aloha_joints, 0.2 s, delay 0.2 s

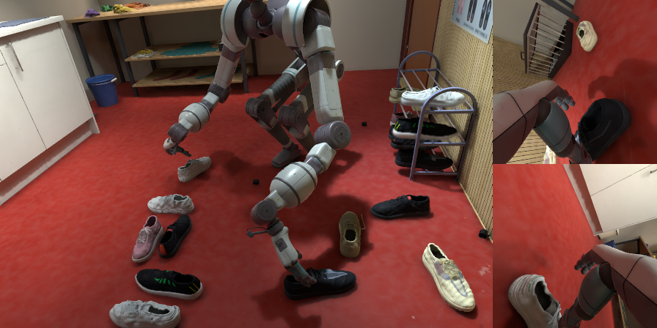R joints 40 34 -14 101 -10 -113 72, 505 -495 172, -53 -16 -83, 30 -95 0, 108, tips 22 -6 154, 30 122 155, 6 122 155. L joints 66 27 -21 65 -17 -85 54, 740 550 119, -45 35 -82, -62 -79 0, 108, tips 21 6 153, 30 -122 155, 6 -122 155. Torso joints 49. Base. Camera 1449 1079 1109, -59 -63 -51, -68 72 -11
[1.148, 0.469, -0.366, 1.137, -0.298, -1.488, 0.940, 0.91, 0.021, 0.006, 0.153, 0.030, -0.122, 0.155, 0.006, -0.122, 0.155, 0.704, 0.587, -0.244, 1.762, -0.172, -1.969, 1.259, 0.91, 0.022, -0.006, 0.154, 0.030, 0.122, 0.155, 0.006, 0.122, 0.155, 0.049, 0.000, 0.000, 0.000]

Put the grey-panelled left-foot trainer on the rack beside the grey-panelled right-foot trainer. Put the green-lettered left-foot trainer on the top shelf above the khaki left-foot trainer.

[1.146, 0.470, -0.366, 1.141, -0.298, -1.487, 0.940, 0.91, 0.021, 0.006, 0.153, 0.029, -0.122, 0.155, 0.006, -0.122, 0.155, 0.701, 0.369, -0.060, 1.682, -0.378, -1.998, 1.185, 0.91, 0.022, -0.006, 0.154, 0.030, 0.122, 0.155, 0.006, 0.122, 0.155, 0.049, 0.000, 0.000, 0.000]
